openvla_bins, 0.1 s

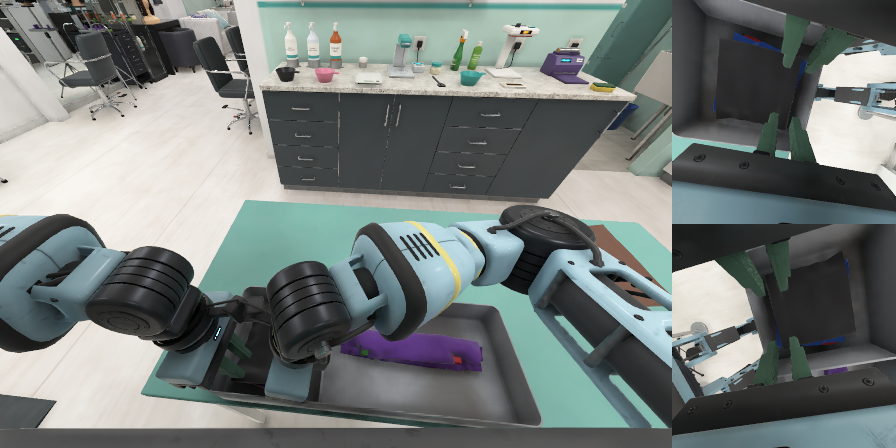R -75 230 379, -22 70 67, 10 -67 73, 17. L -156 223 386, 21 74 64, -10 67 -74, 17. Base. Head 0 46. Camera 1348, 0 -70 -72

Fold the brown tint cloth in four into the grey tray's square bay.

128 123 126 129 128 128 39 128 123 126 129 128 128 40 128 128 128 128 128
